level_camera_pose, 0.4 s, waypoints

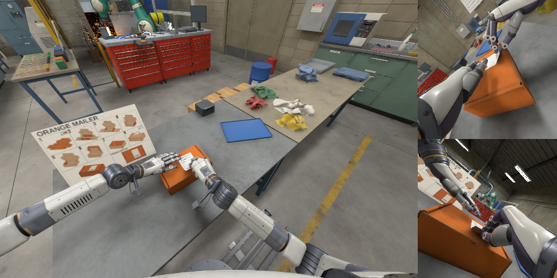R -79 558 373, -41 71 57, -42 -71 57, 0, tips 16 41 124, 21 52 125, 4 53 124, -12 51 121, -28 51 109. L -209 598 363, 21 95 21, -66 30 -69, 30, tips 55 -104 74, 27 -143 97, 4 -153 102, -17 -145 97, -39 -120 89. Base. Head -2 45. Camera 1459, 0 70 71, 100 0 0
R480640343459571557458429557000t500500500i500500500m500500500r500500500l500500500 L448650341521595521434530431030t500500500i500500500m500500500r500500500l500500500 B500500500 E500500

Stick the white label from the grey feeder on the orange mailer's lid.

R480640343458571557458429557000t501512495i499490496m500498498r500498499l500499500 L452657344524594524435534432030i501499500l500497496
